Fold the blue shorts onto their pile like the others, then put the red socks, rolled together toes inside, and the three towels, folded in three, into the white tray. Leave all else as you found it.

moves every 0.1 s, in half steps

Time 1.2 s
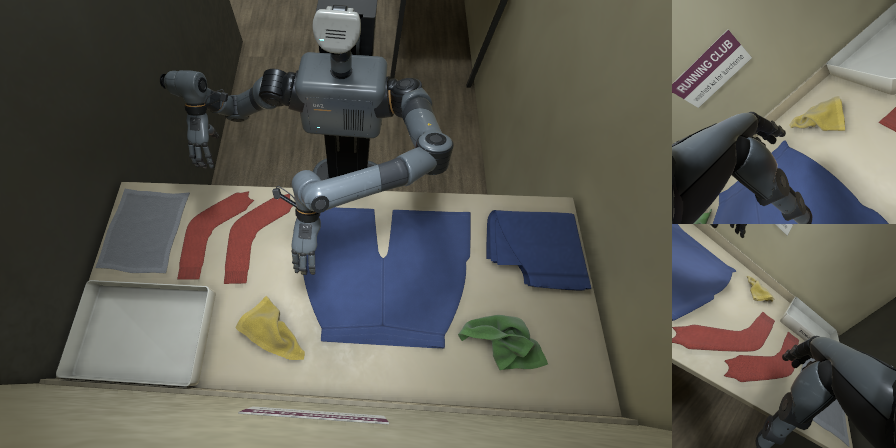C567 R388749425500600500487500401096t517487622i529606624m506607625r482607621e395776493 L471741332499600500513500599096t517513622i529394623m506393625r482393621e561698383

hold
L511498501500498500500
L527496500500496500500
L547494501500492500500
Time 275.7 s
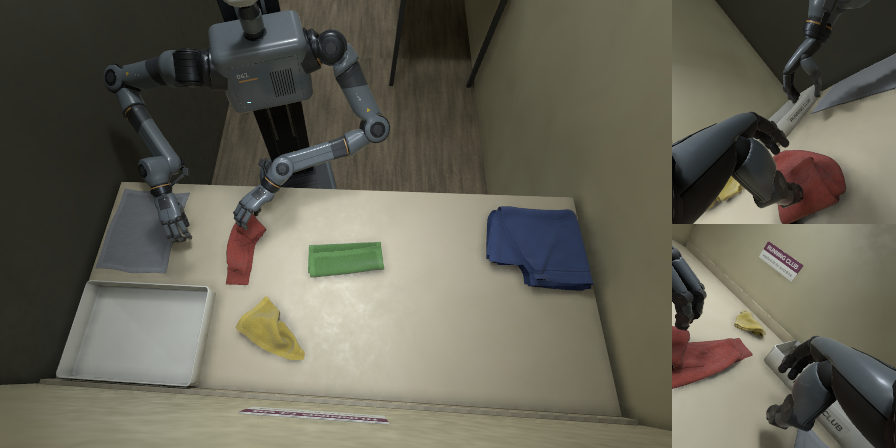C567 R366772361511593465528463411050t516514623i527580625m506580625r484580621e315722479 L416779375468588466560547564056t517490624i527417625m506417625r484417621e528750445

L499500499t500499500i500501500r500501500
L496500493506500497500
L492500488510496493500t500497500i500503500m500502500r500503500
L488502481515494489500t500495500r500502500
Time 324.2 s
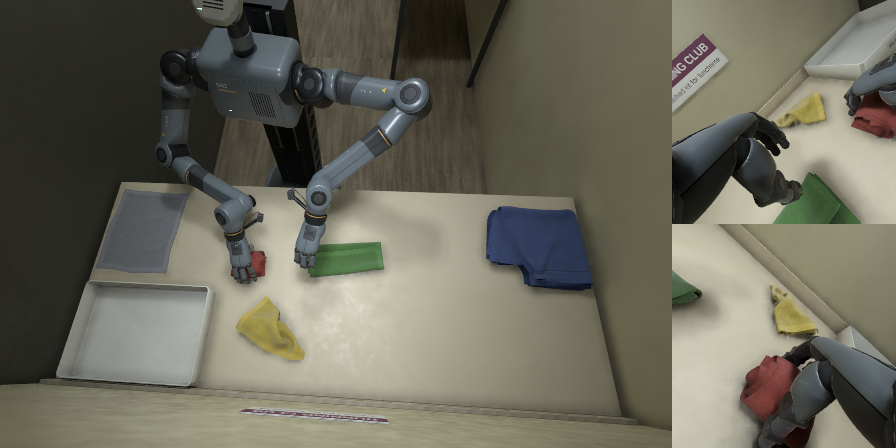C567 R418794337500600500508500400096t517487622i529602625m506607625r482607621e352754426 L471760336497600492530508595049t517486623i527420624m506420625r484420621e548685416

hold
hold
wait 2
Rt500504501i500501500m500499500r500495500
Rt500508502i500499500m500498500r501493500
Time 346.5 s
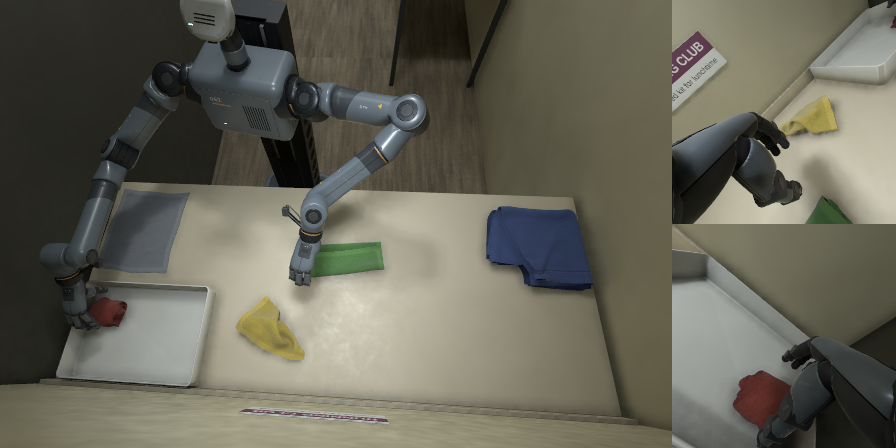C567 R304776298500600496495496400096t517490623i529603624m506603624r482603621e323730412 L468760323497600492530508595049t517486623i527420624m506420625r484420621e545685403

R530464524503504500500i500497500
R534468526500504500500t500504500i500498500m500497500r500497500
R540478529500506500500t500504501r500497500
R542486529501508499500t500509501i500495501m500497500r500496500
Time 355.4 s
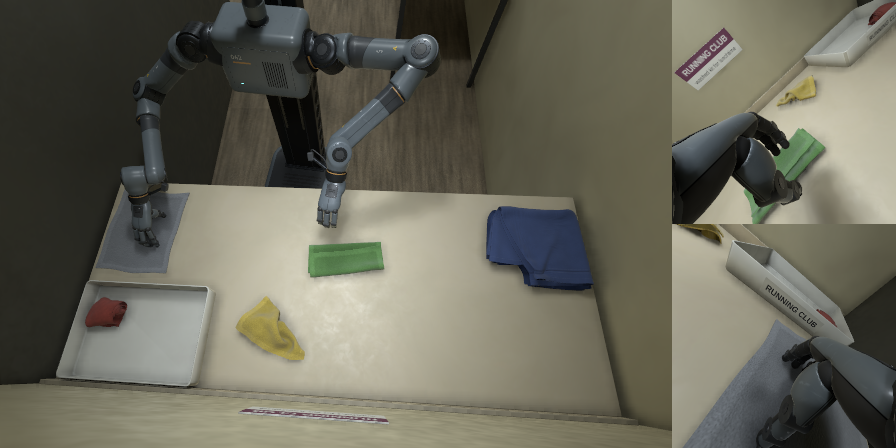C567 R328795371499600499487498401096t517489622i529604624m506605625r482605621e324744486 L487760369498600492523508597049t517486623i527420624m506420625r484420621e558685454

R506506500
R513506499
R524506497t500501500
R533506497t501502500
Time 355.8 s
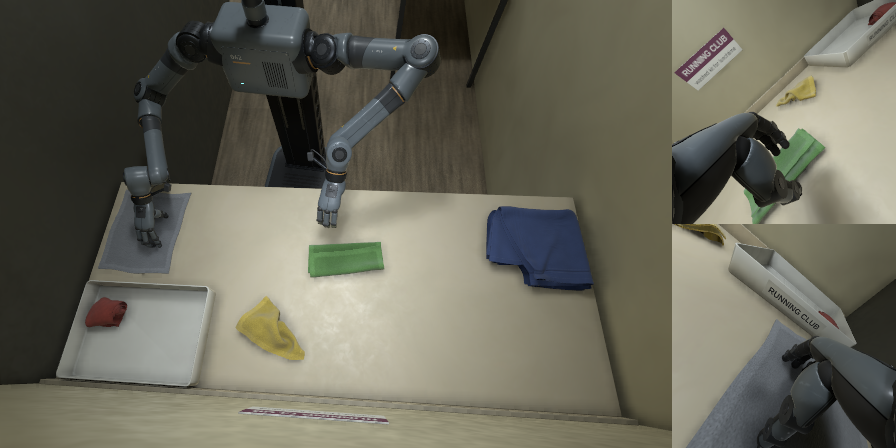C567 R332795371499600499487498401096t516489622i529604624m506606625r482605621e325745486 L487760369498600492523508597049t517486623i527420624m506420625r484420621e558685454

R544506498
R554506497t502502500m500499500
R557506494t502504501
R558506496
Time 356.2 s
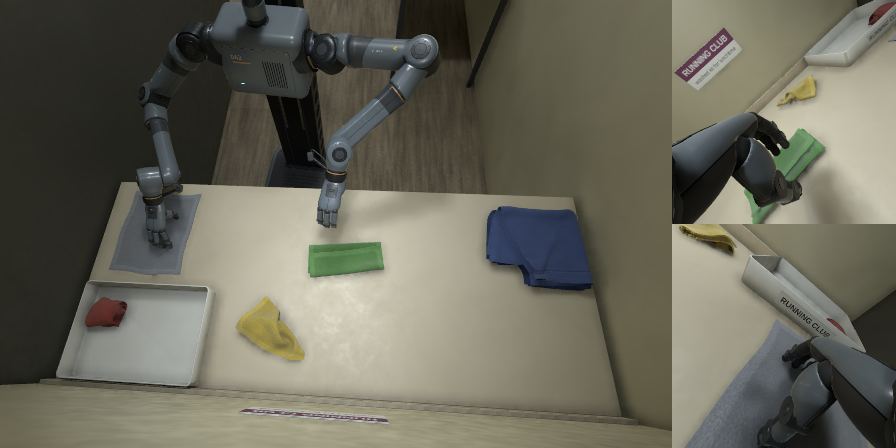C567 R342795370499600499487498401096t517491622i529604624m506606624r482605621e328748484 L487760369498600492523508597049t517486623i527420624m506420625r484420621e558685454

R558506496m500499500
R558506496
R558506496m500499500
R558506493
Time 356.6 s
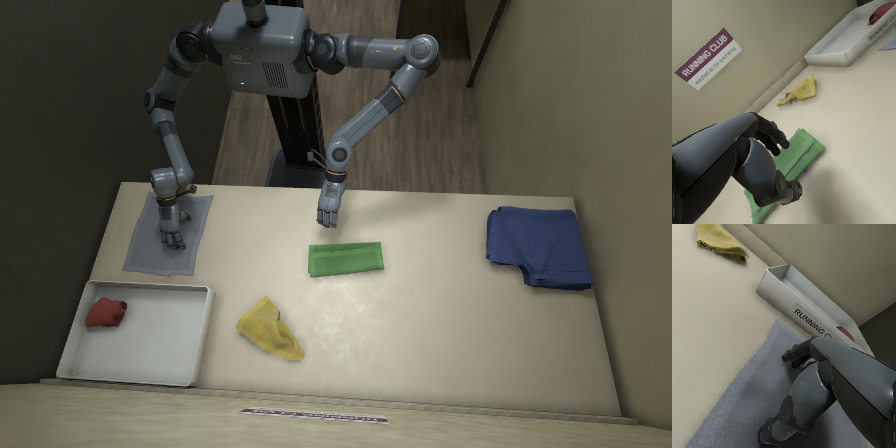C567 R355795368499600499487499401096t517492622i529604624m506605624r482605621e332752481 L487760369498600492523508597049t517486623i527420624m506420625r484420621e558685454

R558506493t502501500
R558506496m500499501
R558506496
R558506496
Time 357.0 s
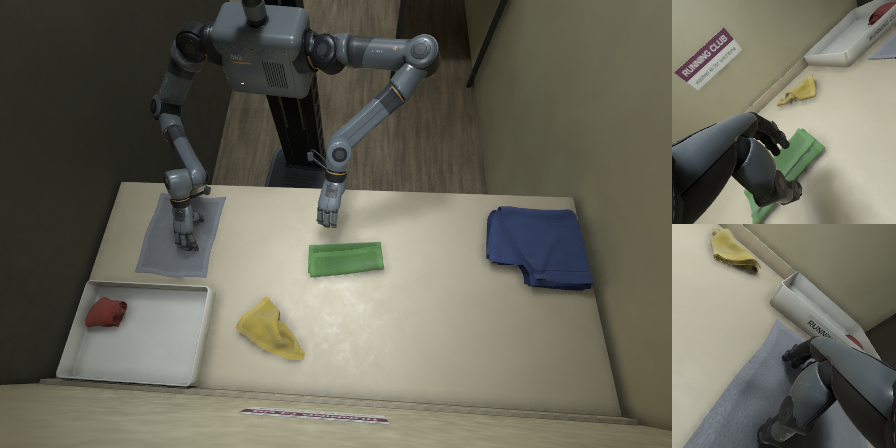C567 R367795367499600499487498401096t518493622i529604624m506605625r482605621e337755477 L487760369498600492523508597049t517486623i527420624m506420625r484420621e558685454

R558506496
R557506494t501502501
R557506494t501501500
R557506494
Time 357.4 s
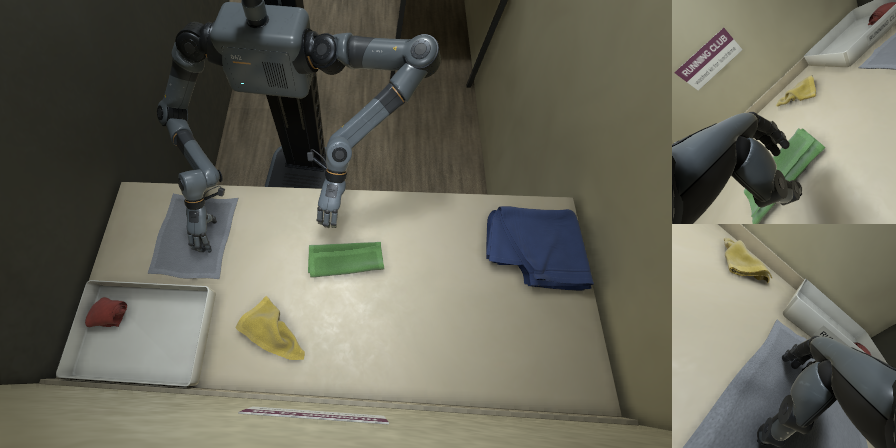C567 R379795365499600498487498401096t518493622i529604624m506605625r482605621e342757472 L487760369498600492523508597049t517486623i527420624m506420625r484420621e558685454

R558506496t501502500
R558506496t501502501
R558506496
R557506494
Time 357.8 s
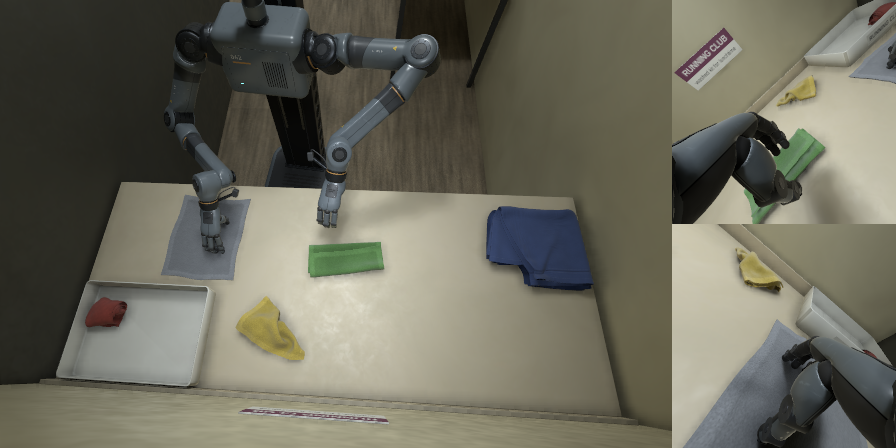C567 R390795364499600498488498401095t518493622i529604624m506605625r482605621e349759468 L487760369498600492523508597049t517486623i527420624m506420625r484420621e558685454

R557506494t500502501
R558508496t500501500
R558506496
R558506496
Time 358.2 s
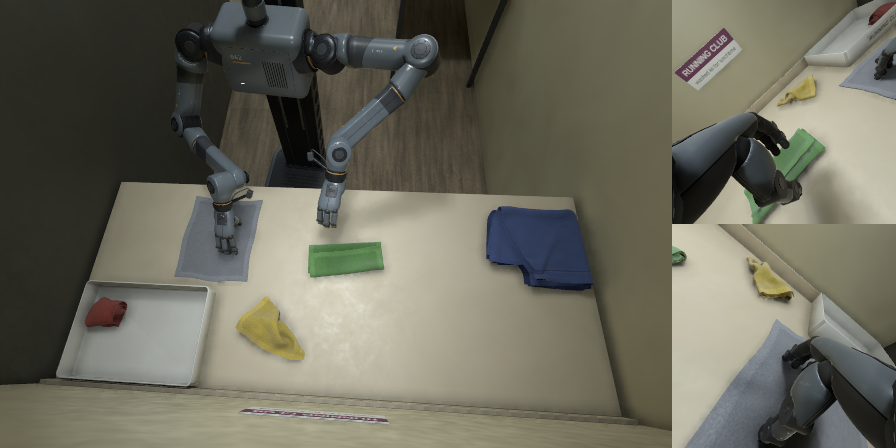C567 R403795363499600498488498401095t517493622i529604624m506605625r482605621e356761463 L487760369498600492523508597049t517486623i527420624m506420625r484420621e558685454

R557506494m500499500
R557506494
R557506494
R555506496t502501500
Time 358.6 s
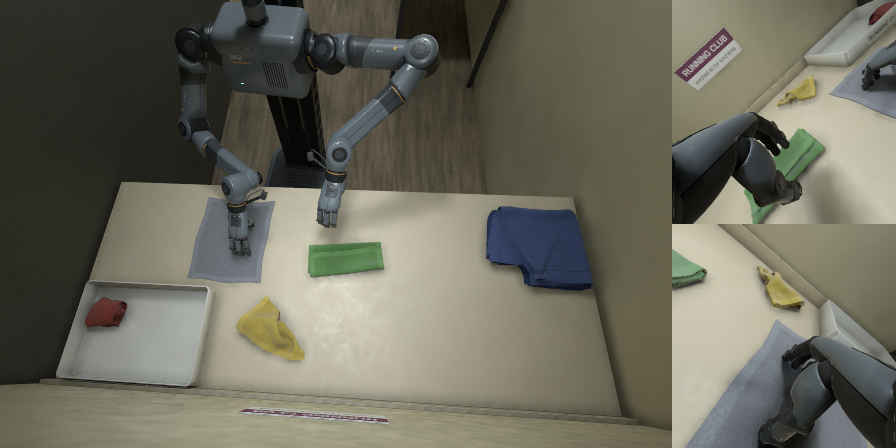C567 R414795361499600498487498401095t517493622i529604624m506605624r482605621e363761458 L487760369498600492523508597049t517486623i527420624m506420625r484420621e558685454

R550506496t502501501
R541506498
R528506499t501502501
R520506498t501501500
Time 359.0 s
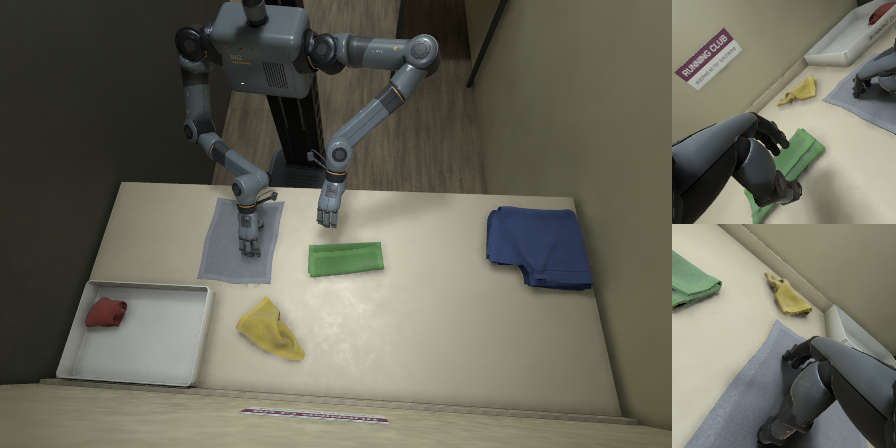C567 R423795360499600498488498401096t517493623i529604624m506605624r482605621e369760456 L487760369498600492523508597049t517486623i527420624m506420625r484420621e558685454

R511506501
hold
hold
hold
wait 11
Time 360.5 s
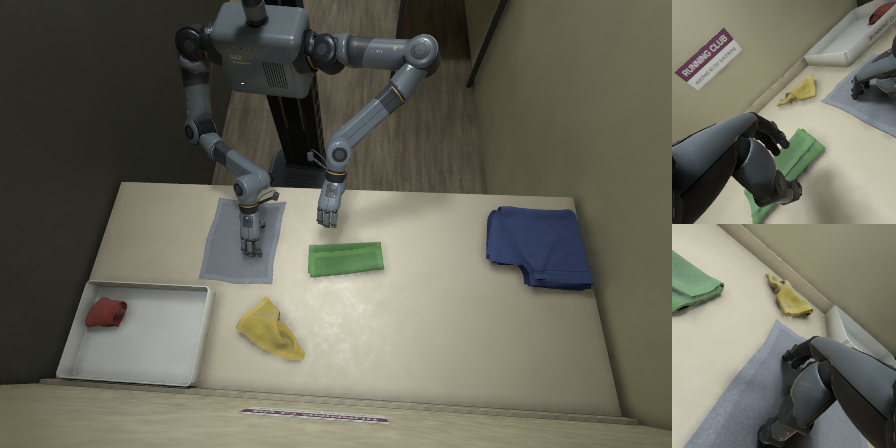C567 R424795360499600498488498401096t517493622i529604624m506605624r482605621e370760455 L487760369498600492523508597049t517486623i527420624m506420625r484420621e558685454

R497492500501500499500t501504501i500498501m500496501r500497500 L492504488i500501500
R494478500t500507503i499495501 L483510478t500498500i500502500m500502500r500502500
R490464495t499504502i499493501m500495500r500495500 L471516464501498499500t500495500m500501500
R483458493499498499500t499505500m500494499r500495500 L463518456t500498500m500502500r500502500
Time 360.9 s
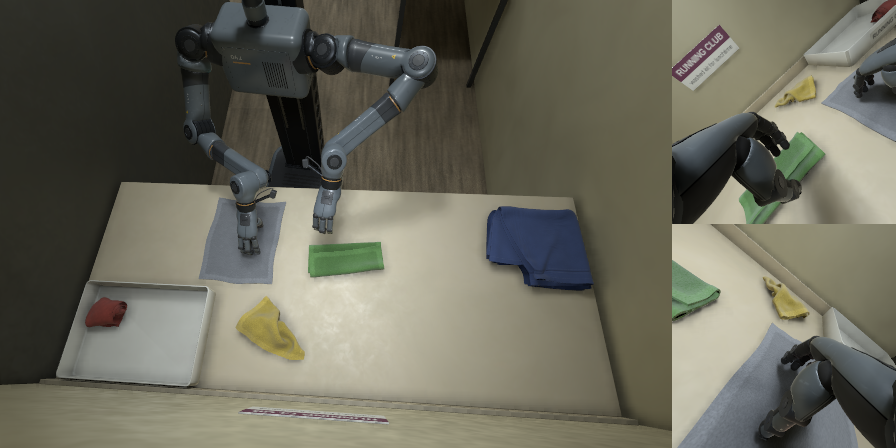C567 R423789360500600499488499401085t517498625i528598625m506600625r483601621e369760454 L482763363498600493522507597045t517483623i526422624m506421625r485422621e557688448

R478470490t499501499i500497499m500496499r500495500 L459518454501498499500t500496500i500502500r500502500
R474488489501496499500t500500499i500497500m500495500r500495500 L456520457t500491499i500506500m500503499
R466496483t500502499i500496499m500495500r500495500 L453518459503498500500t500499500i500500501m500501500
R461500478500496500500t500504500i500495500m500495500r500495500 L451516461t500496500i500502500m500503500r500501500
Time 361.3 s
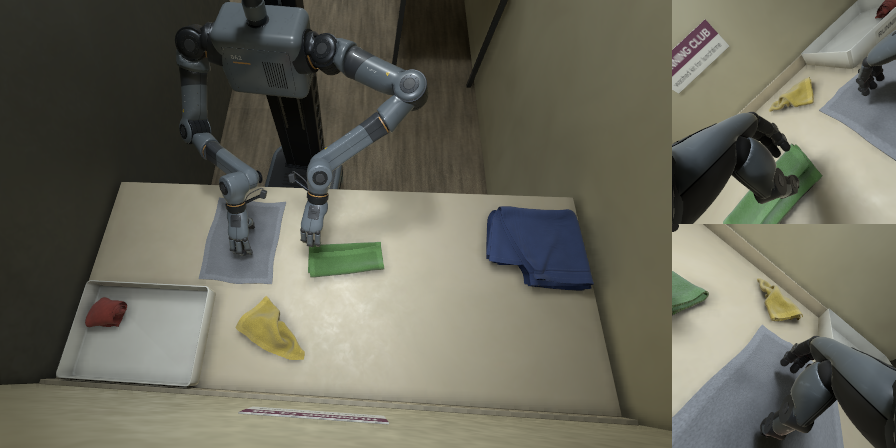C567 R416786357501600499490499400076t517500624i528593625m506593624r483594621e366758454 L472767354499600495521505598038t517479623i526424625m506424624r485423621e550696435

R457500474t500505500i500495500m500495500r500495500 L450514462t500504500i500499500m500501500
R453500469500496500500t500505500i499494500m500495500r500495500 L448514463500500500500i500501500m500501500r500501500e460520453
R451498466t500504500m500495500r500495500 L447512465501498499500t500503500
R448498463500496500500t500504500i500495500m500495500r500495500 L447514465t500500501r500501500
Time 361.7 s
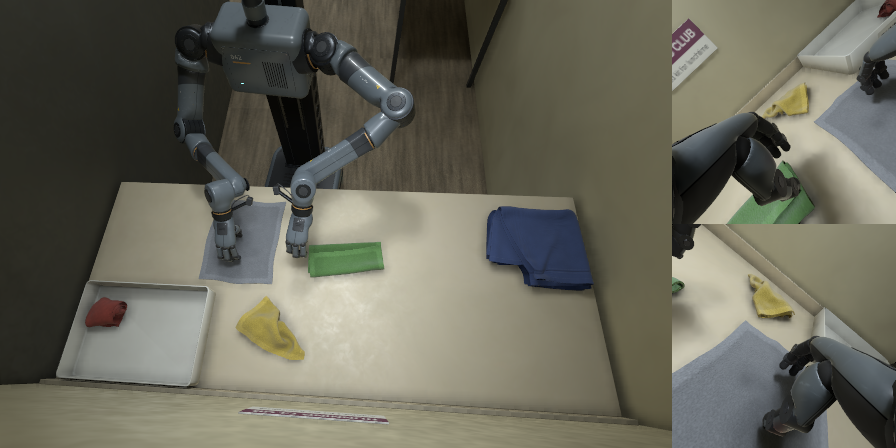C567 R405786350501600499493499400065t517506624i527586625m506587624r484588621e362756452 L460770346499600496520504598040t517481623i526425625m506425624r485424621e541701424

R448498463t500504500i499495500m500495500r500495500 L445514466r500501500
R447500465500498500500t500504500i499495500m500495500r500495500 L448514466500500500500t500500501i500501500r500501500
R445500463500496500500t500504500i500495500m500495500r500495500 L448514466t500499500m500501500r500501500
R448500463t500507500i500495500m500495500r500495500e481478485 L449516468503498500500i500501500m500502500r500501500
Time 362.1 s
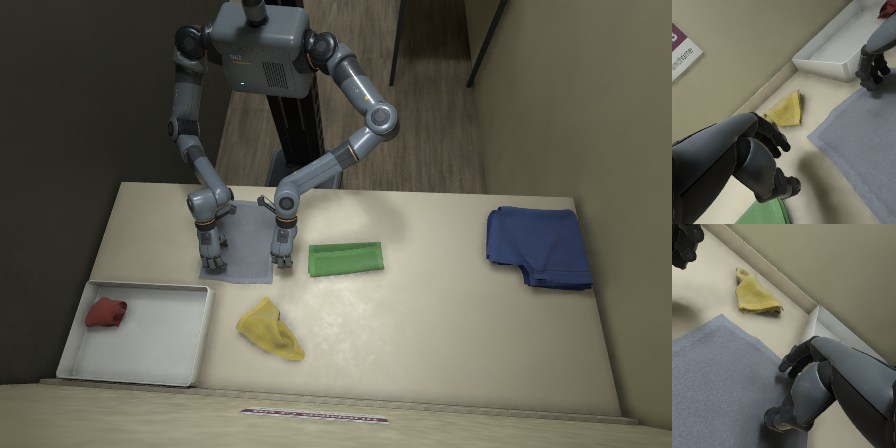C567 R394786342501600500496500400054t517511624i527580625m506581624r484582621e359752450 L449773339499600497520503598039t517481624i526426625m506425624r485425621e530707416

R448498463497498500500t500504500i500495500m500495500r500495500 L448520469r500501500
R449500465497496500500t500504500i500495500m500495500r500495500 L448522466i500501500r500501500
R453500469500496500500t500504500i500495500m500495500r500495500 L452528468500500500500t500499500
R459502472m500496500r500495500 L456532469e439518477
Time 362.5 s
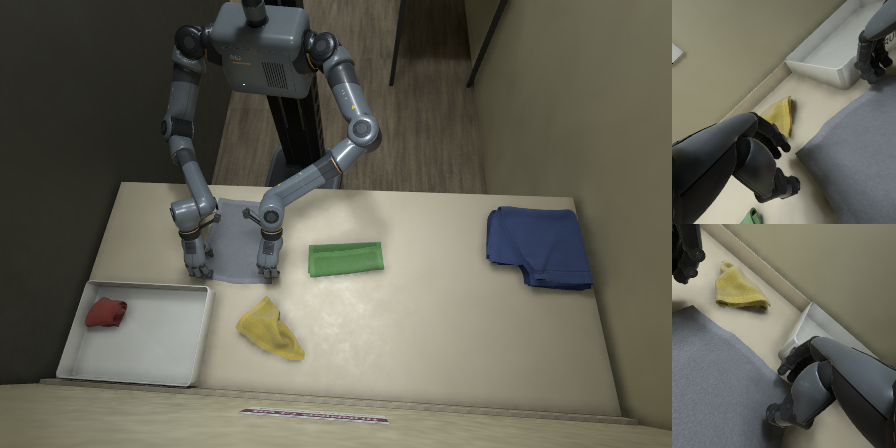C567 R383786335501600500498500400042t517516624i526574625m506575624r485576621e356747446 L438779332500600499519501598037t517480624i526427625m506427624r485426621e517712410

R466508477t499504500 L460540471e441522483
R473514482t499500500m500500501 L466544474e445528487
R481514488t500506499i500496500m500498500 L475542482e459524494
R488510492t500502500i500500501m500499500 L485530486
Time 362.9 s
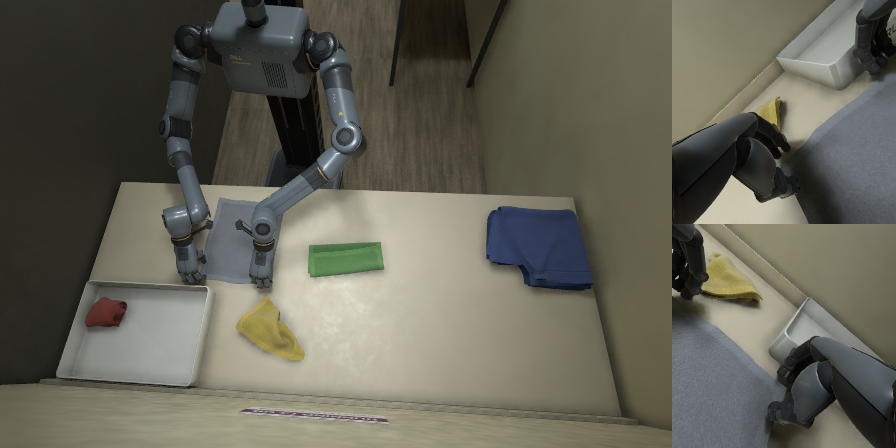C567 R378789332501600500498500400038t517519624i526572625m506573625r485573621e356745444 L431787327500600499519501598036t517479624i526427625m506427624r485426621e506716407

R494506497t500505499i500498499m500498499 L493514493
Rt500500501i500502500m500501500
Rt500499500m500501500
hold
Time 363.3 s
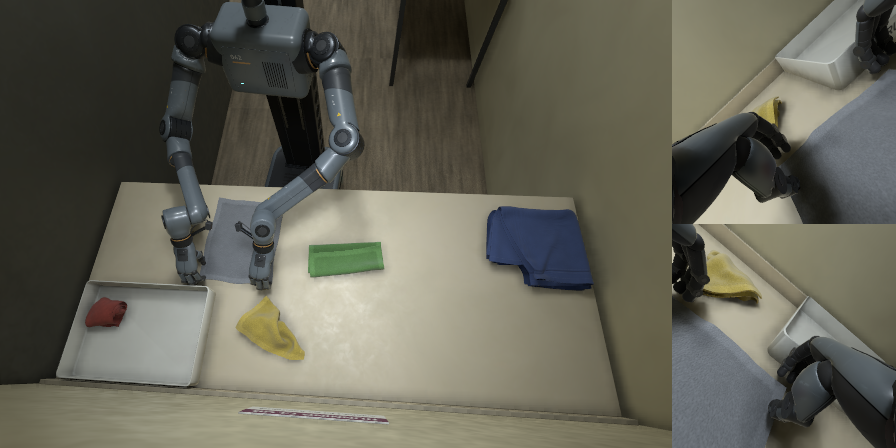C567 R377789331501600499498500400036t517521624i526573625m506573624r485573621e356745444 L430789326500600499519501598036t517479624i526427625m506427624r485426621e504717407

R499502501 L501502501
R500510500 L501510501
R500518500 L500518500
R500522500 L500522500
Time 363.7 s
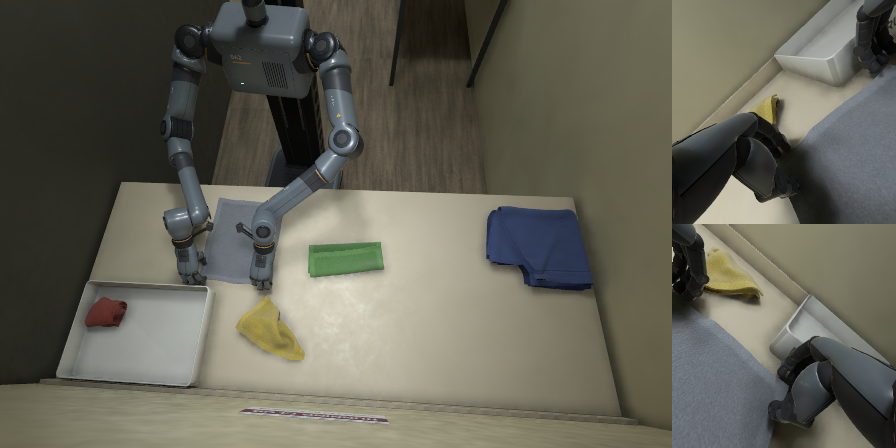C567 R377792331501600500498500400037t517520623i526573625m506573625r485573621e357745444 L431792326500600499519501598036t517479624i526427625m506427624r485426621e504719407

R500522500 L500522500
R500518500 L499516501
R500510500 L499510501
R500510500 L500512500
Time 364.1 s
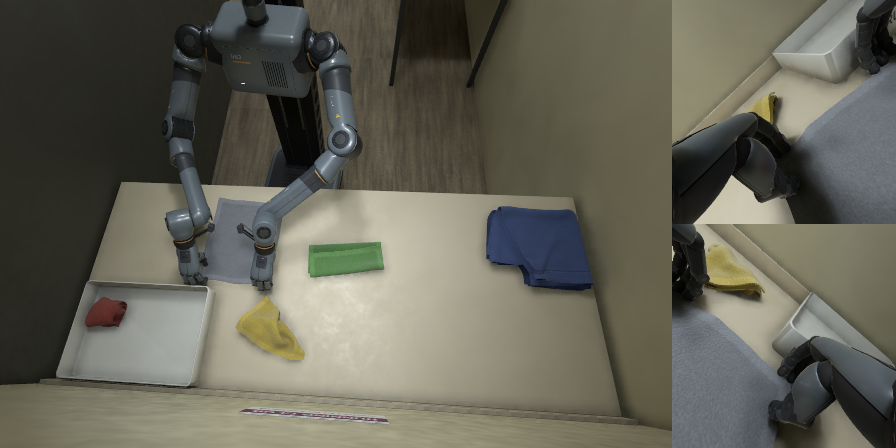C567 R377794331501600499498499400036t516520623i526573625m506573624r485573621e358746444 L430794326499600498519502598036t516479624i526427625m506427624r485426621e503720408

R500512500 L500510500
hold
Rt501500501
hold
L500512500t501501500m500500501
hold
L500510500
Lt501501499
hold
Lm500499500
hold
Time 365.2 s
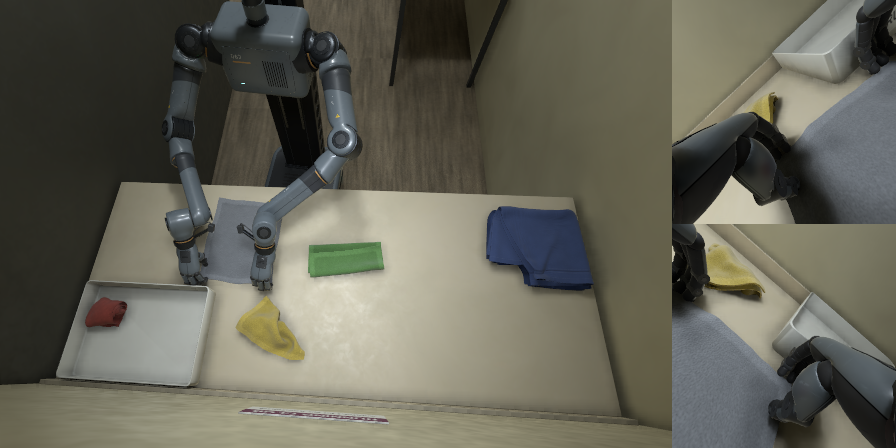C567 R377794331501600499498499400036t516521624i526573625m506573624r485573621e358746444 L430794326499600498519502598036t517480623i526427625m506427625r485426621e503721408

Rm500500501 Lt501500501
Rt502499500 L500510500
hold
R499512499503500500500
R499512499504500499500 Lm500499500
hold
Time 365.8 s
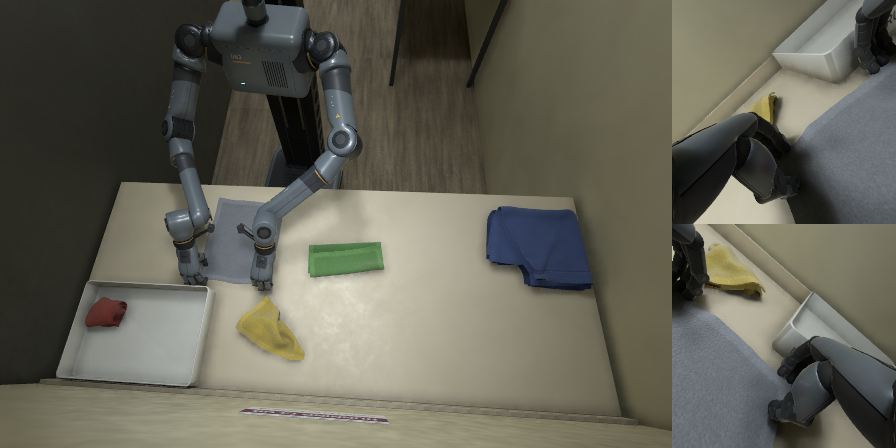C567 R377794331501600500499500400036t517520624i526573625m506572625r485573621e358745443 L430794326499600498519502598036t517479623i526427625m506427625r485426621e503721408

R500512500503500500500m500501500 L500512500
hold
R500510500
hold
R500512500 L500510500t501501501
hold
Rt500499500 Li500499500
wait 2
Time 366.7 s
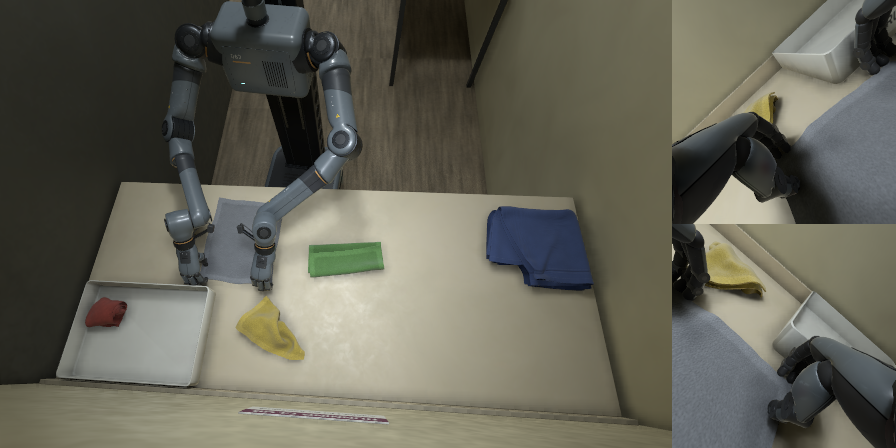C567 R377794331500600501499501400036t517520624i526573625m506573624r485573621e358745443 L430794326499600498519502598036t517479624i526427625m506427624r485426621e502720408

Rt500503499i500497499m500499500r500495500 Lt500496499i500501499r500505500
R500512503t500512498i499493499m500497500r501494500 L500512503t501489498i500505499m500502500r501506500
R498512504t502524494i499487497m500494498 L501510504501500499500t502479495i499511498m500506499
R498510504t503533488i499482495m500490497 L501510504t503469489i499517496m500509497
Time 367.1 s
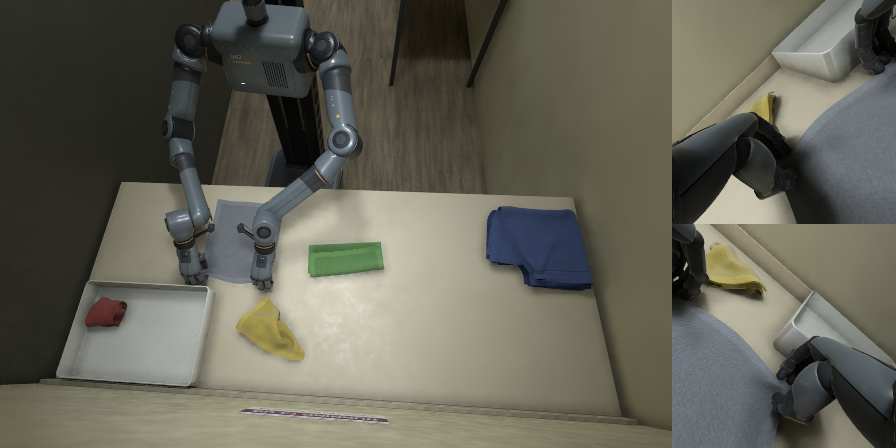C567 R377795332501600501499501400020t517531622i525566624m506570624r486568621e358745443 L430794327500600499519501598023t517470622i525432624m506429624r486432621e503720408

R498510504t503528489i499483495m500490498r500497500 Lt503470488i499518495m500511497r500503500
R498508504i499487496m500492499r500496500 L503508503i499513496m500509498r500504500
R498508507t502516493i499486495m500493499r500495500 L503508506i499513496m500507499r500505500
R498510507t502516493i499484495m500492499r500495500 L503510506503498500500t502484492i499515495m500507498r500505500
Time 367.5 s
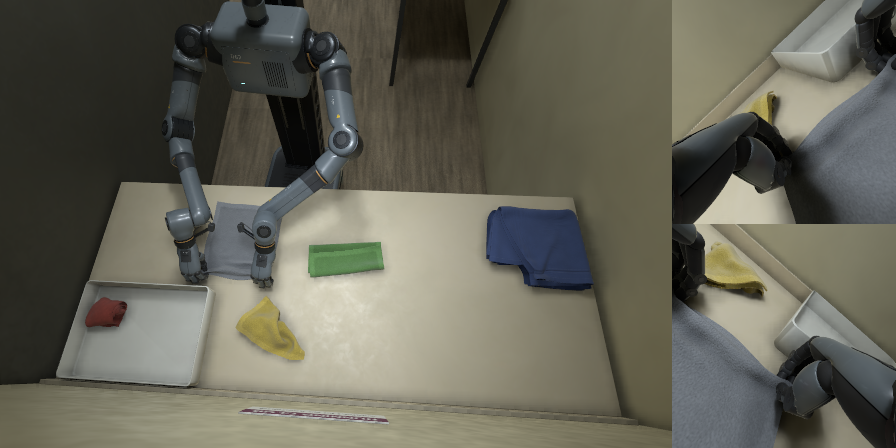C567 R377795332501600501499501400001t518545618i525561623m506563623r486564621e358746444 L430794328500600498519502598000t518454618i525438623m506437622r486436621e503721408

R498512504t502518492i499483494m500491498r500495500 Lt502483492i499516495m500507498r500504500
R497512506t503519491i499482493 L503510506t503482491i499517494m500508498r500503500
Rt503520490i498481493m500490497r500497500 L503512506t503481491r500503500
R497512506r500498500 L503512506t503481490i499518493m500508497
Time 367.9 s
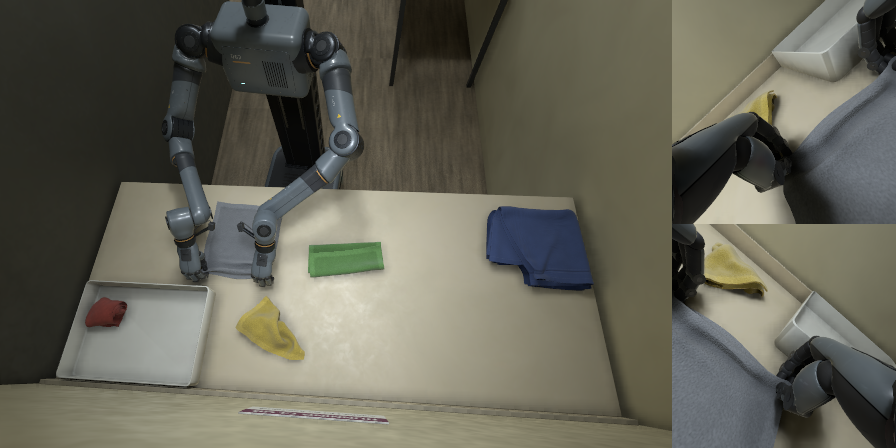C567 R377795333501600500499500400000t518545619i525561624m506562624r486558621e357746445 L431794328499600499518501598000t518453618i525439623m506439623r486441621e504721408

R497514506t503520490r500498500 L503512506t503480490m500508497r500502500
R497514506t503521489i498480492m500490496r500498500 L503512506i498519493m500509497
R497512506t503522489m500489496 L503512503504500499500r500501500
R497512506 L503514503t503480489r500501500
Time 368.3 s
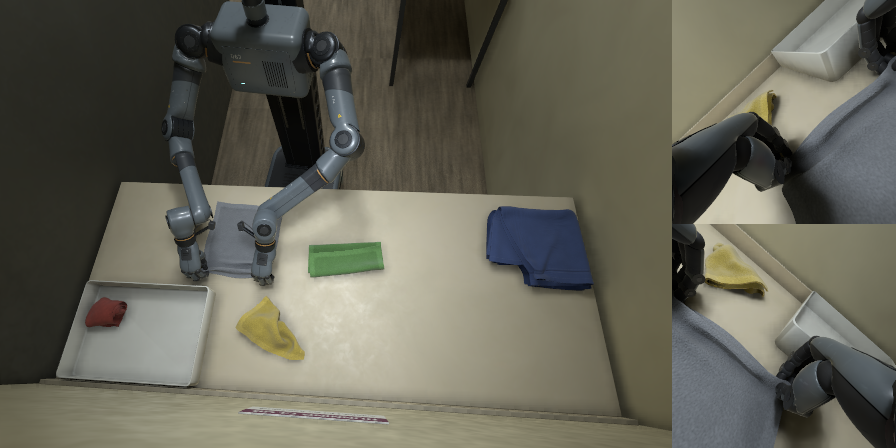C567 R377795334501600500499500400000t518545619i525561624m506561624r487556621e357747446 L431794329499600499519501598000t518454619i525439624m506439623r486442621e504721408

Ri498479492r500499500 Lt503479489i498520493m500509497r500501500
R497514503r500499500 L503512503r500501500
Rt503523488 Li498520492m500510496r500501500
Ri498478491m500488496r500499500 Lt503477488i498521492m500510496r500502500
L503514500501500499500
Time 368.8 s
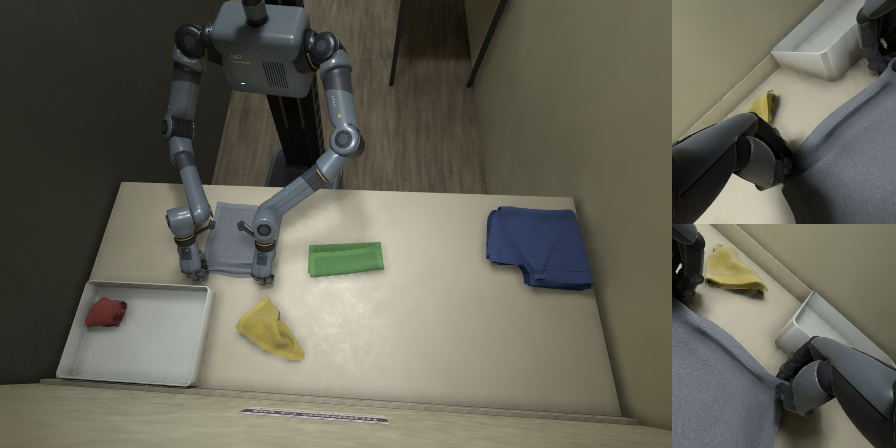C567 R377795334501600500499500400000t518544620i525561625m506561624r487555621e357747446 L431794329499600499519501598000t518454620i525440624m506440624r487444621e504721408

Rr500499500 Lm500510496
Rm500488495r500499500 Lt504476487i498521491m500511496r500501500
R497510503 L504510502r500501500
R497502503500500500500 L503504503501500499500m500511495
R498490507496500501500t503524487 L503494506499500499500r500501500
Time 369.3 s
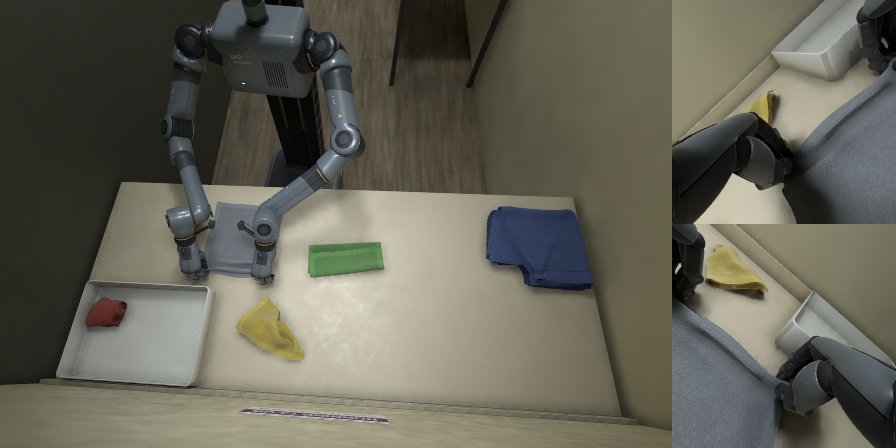C567 R377794334501600500499500400000t518544620i525560625m506560625r487554621e356747446 L431793329500600499519501598000t518454620i525440625m506441625r487446621e505720408

R498476513493502501500 L502480511494500500500t504475486i498522491
R500466518490502501500 L503470519490500501500
R500464524489500499500t503525487i498478490r500499500 L503464524489500502500
R503468530487500501500 L504470529489500502500m500511495r500501500
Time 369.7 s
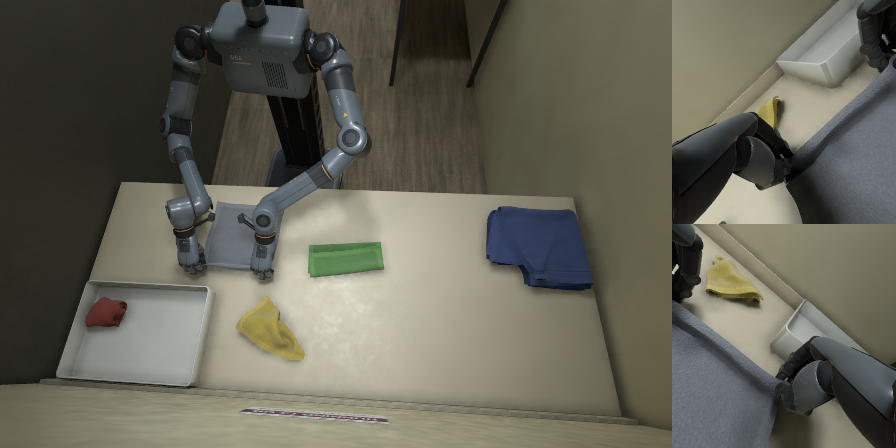C567 R377788338500600493498493400000t518544620i525560625m506560625r487554621e352750452 L431788333499600493519507598000t518454620i525441625m506441624r487446621e511719409

R501476531487500501500 L503476533486500502500
R502484536486500499500m500488495 L504486537486500502500
R501492540483500499500 L505494539486500502500t504474486i498522490e532504514
R502500544483500499500i498477490 L505498541484500503500e530508516
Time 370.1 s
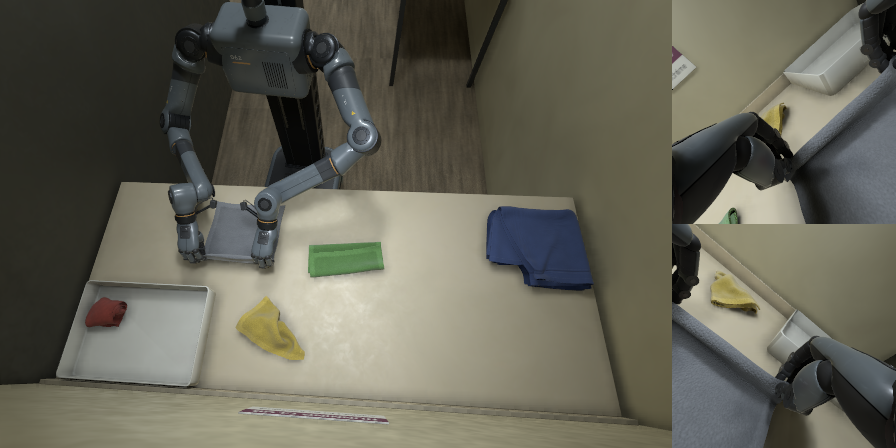C567 R378784344500599483498483401000t518545620i525560625m506560625r487553621e348756462 L432784339497599483518517597000t518454620i525441625m506442625r487447621e518720412

R503502543484500501500 L503500543484500503500e526514517
R503502543484500501500 L503504543484500503500e523516517
R502506541483500499500 L505506541483500502500i498523490
R502512538483500499500m500488494r500499500 L504512540484500501500
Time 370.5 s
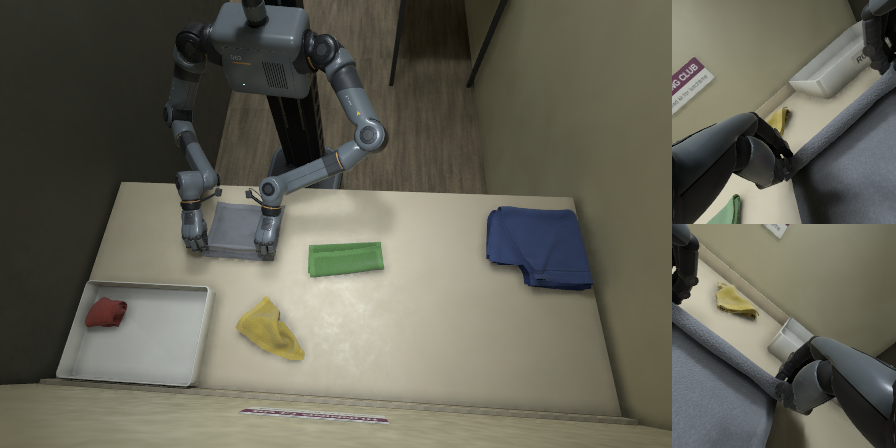C567 R379785354500595469498469405000t518545620i525560625m506559625r487553621e346761475 L433784349495595469518531593000t518454620i525440625m506441625r487447621e523723416

R502518536486500499500 L502520538486500502500r500501500
R503522530489500499500 L503524530487500504500m500512495
R502520523490500501500 L502520520491500502500
R501514513 L501512513496500501500
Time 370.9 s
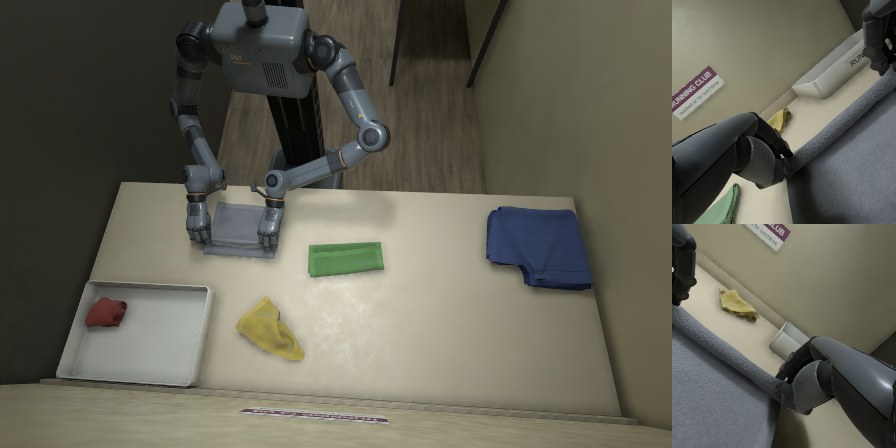C567 R379788360499592460498460408000t518545620i525561625m506559625r487552621e348766485 L434788355493592460517540590000t518454620i525440625m506442625r487448621e525728419

L500506506497500500500t504474485m500512494
hold
hold
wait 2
Rt503522489i498478491m500489495 Lt504474486
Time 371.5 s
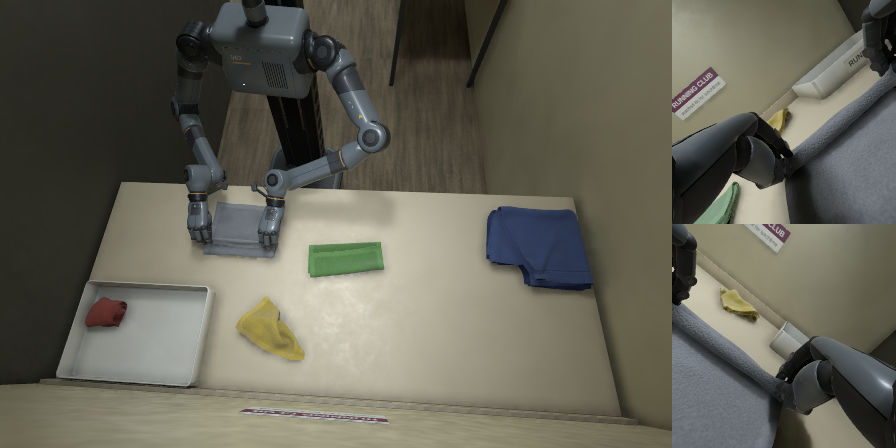C567 R379789361499591459498459409000t518545620i525561625m506559625r487552621e348766486 L433789356493591459517541589000t518454620i525440625m506442625r487448621e525729419

Rt502518491i498480492m500490495 L501500501503500500500t502482492i499518493m500509496r500498500
R499498501503498500500t501512495i499484494m500492496r500502500 L501500501504500499500t500499499i499508497m500503498r499494500
R500498503504498499500t499498501i499493498m500497499r499506500 L501500501504500499500t499510502i500502499m500500499r499493500
R500498503504500499500t498486503i500502499m500503499r499511500 L500500503506500500500t499517503i500497499m500495499r499492500
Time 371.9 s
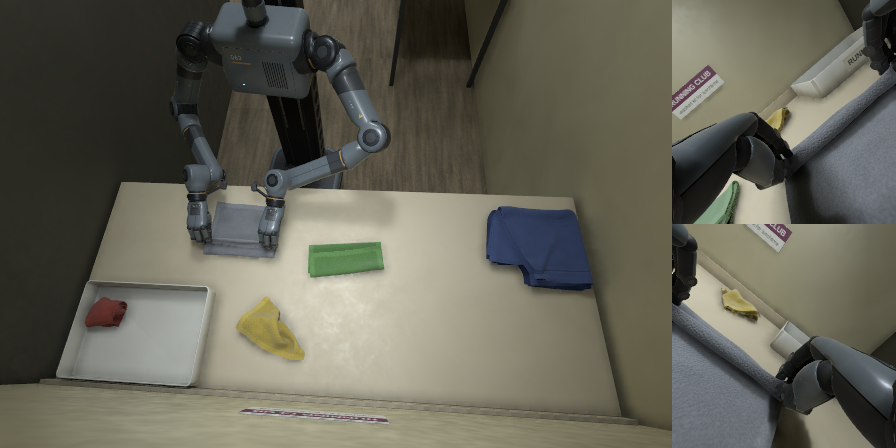C567 R379789361500592461499461408000t518545620i525561625m506559625r487554621e347765486 L434789356493592462517539590000t517457621i525441625m506441625r487443621e526729419

R500498503504500499500t498487503i500500499m500501499r499507500 L500498503506500500500t499513503i500499500m500498500r500496500
R501498501506500500500t499483503i501507500m500508500r499509500 L501498501504500499500t500513501i501493500m500493500r499493500
R501500501t500493501i500503500m500503500r500503500 L501500501504500499500t500503500i500497500m500498500r500497500
R501500501503500500500t500494500i501506500m500506500r499506500 L500500503504500499500t500504500i501494500m500494500r499494500
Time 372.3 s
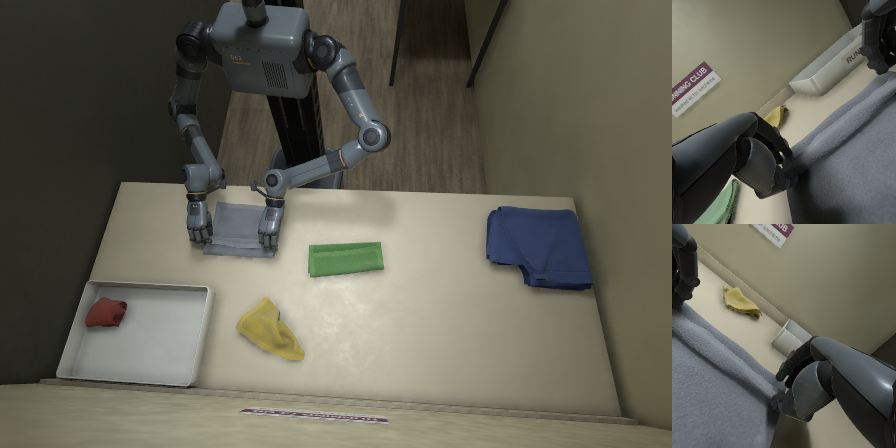C567 R379789361500593464499464407019t517529624i525564625m506564625r486564621e347765484 L434789356494593465517536592019t517472624i525437625m506436624r486437621e526728419

R500500503 L500500503503500500500
hold
L500500500
hold
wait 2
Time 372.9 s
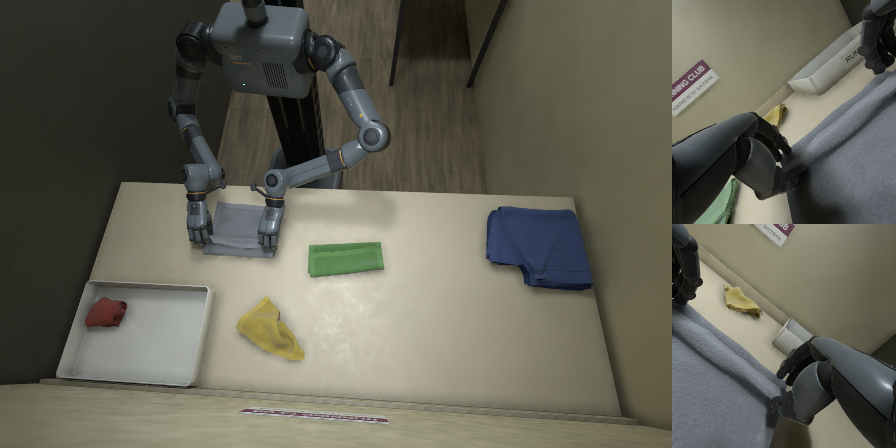C567 R379789362500594465499465406026t516526623i525568624m506568624r485568621e346764484 L434789357494594466517534592026t517474624i525432625m506432625r486432621e526728419

R501500507507500499500 L501502507507500499500
R502502511514500501500 L501502513511500498500e500486494
R503502519520498501500 L500502518517500495500
R504504526524498500500 L501502526523500496500t500501500r500499500
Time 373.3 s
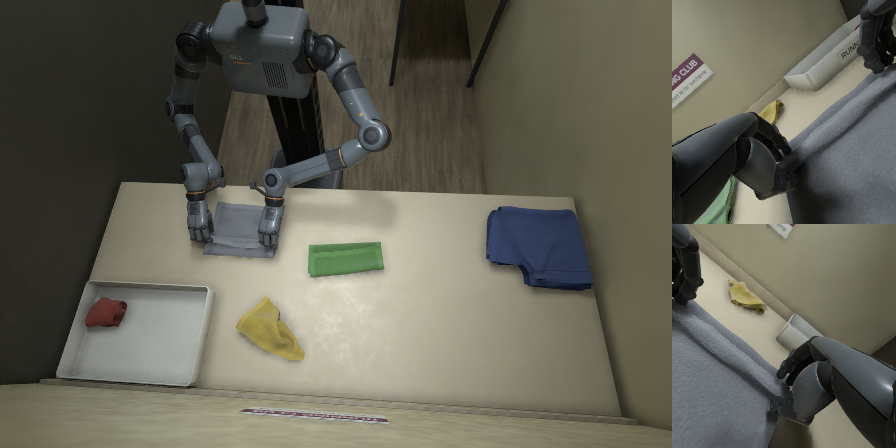C567 R380789364500596471499471404026t516525623i525568624m506568624r485568621e345763483 L434790359495596472518528594026t517474624i525432625m506432625r486432621e526725418

R506502530524500500500e482484486 L501500528523500496500
R503500530523500501500t500498500i500501500m500502500r500502500e485486489 L500498530521500497500t500502500i500498500m500498500r500498500
R503498530520500501500 L501498531519500497500
R503498530517500501500i500502500m500502500r500502500 L503498530516500497500t500502500i500498500m500498500r500498500
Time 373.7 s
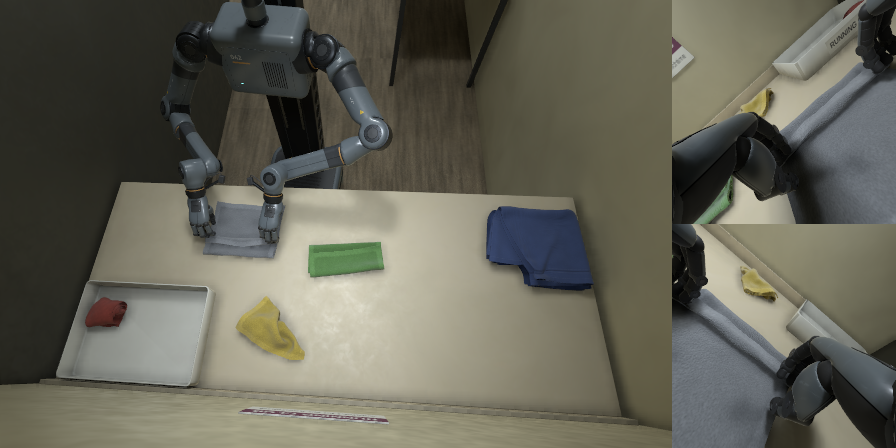C567 R381790371500599490499490401029t516524623i526569624m506570624r485570621e342760481 L434790367498599490518510598029t517476624i526431625m506430625r485430621e526723417

R503496530511498501500 L503496530511502498500
R503496530508498500500t500498500i500502500m500501500r500501500 L504496531507502499500t500502500i500499500m500499500
R504494531m500501500 L504494531504500499500i500499500r500499500
R504490531503500500500i500502500m500502500r500501500 L503490530503500500500i500498500m500499500r500499500
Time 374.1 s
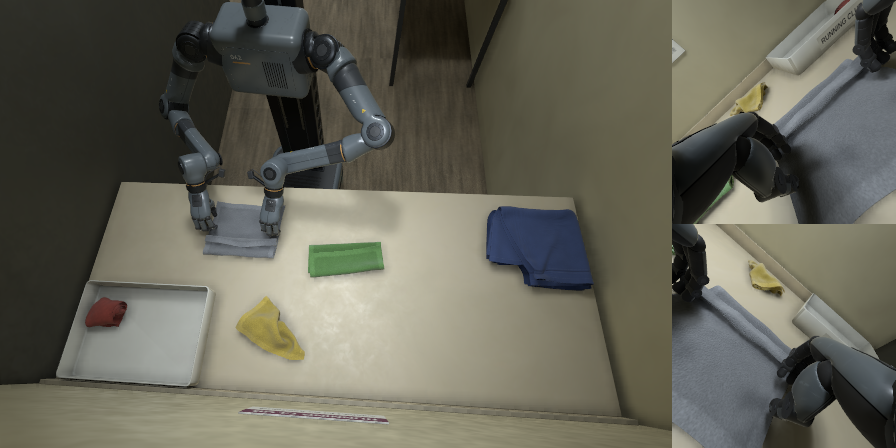C567 R382789378500600496500496400032t516523623i526571625m506571624r485571621e341760483 L435789373499600496519504598032t516478624i526429625m506429625r485429621e528722418

R503488530504500499500i500501500m500501500r500501500 L503486530503500500500i500499500m500499500r500499500e508486500
R503486527504498499500t501498500i500501500m500501500r500502500 L503486527503502500500t500501500i500499500m500498500r500498500e508486500
R503482527503498500500m500501500 L501484526r500499500
R503482527503498500500i500501500 L503482524503500497500t500501500i500499500r500499500
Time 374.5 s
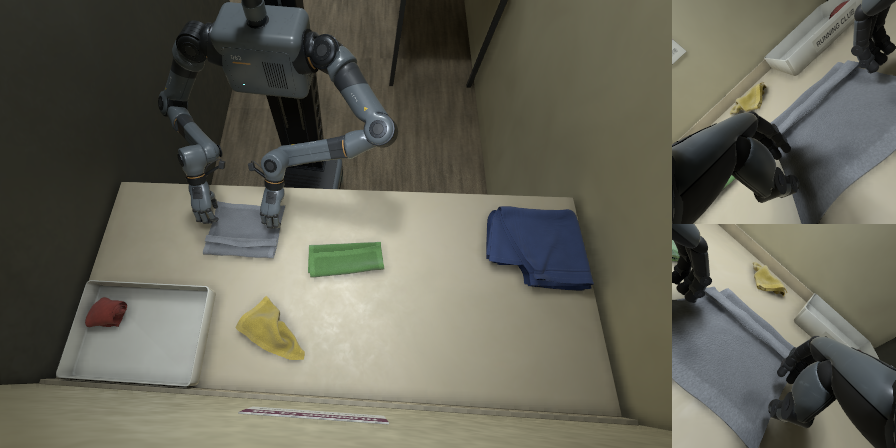C567 R382786384501600498500498400034t517521623i526572625m506572624r485573621e339760487 L436786379499600498520503598034t516478624i526428625m506428625r485427621e530720419

R503486521503500500500 L503484521503500497500
R501490513503500500500 L501488516
R500494506
hold
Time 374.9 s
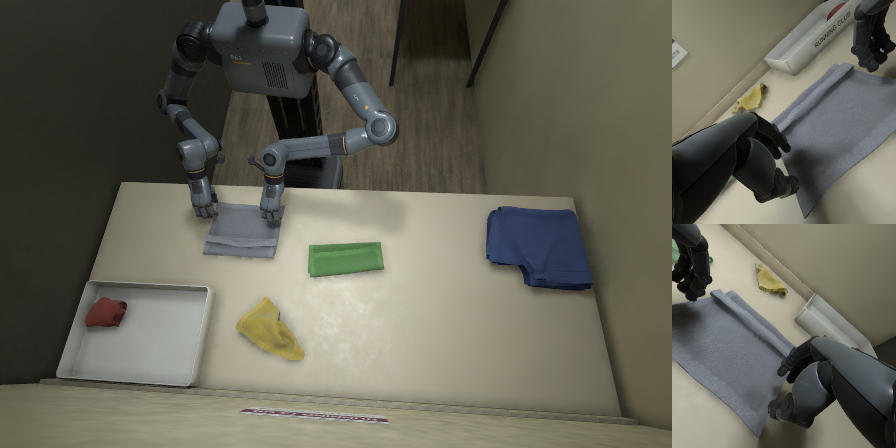C567 R382784388500600500501500400036t517521623i526573625m506573625r485573621e338760488 L436783383500600499520501598035t516479624i526427625m506427625r485427621e531719419

L500500500
hold
L500498500
R500498494501500501500 L499498493503500500500
R501494486504500502500r500499500 L495494486i500501500m500501500r500501500
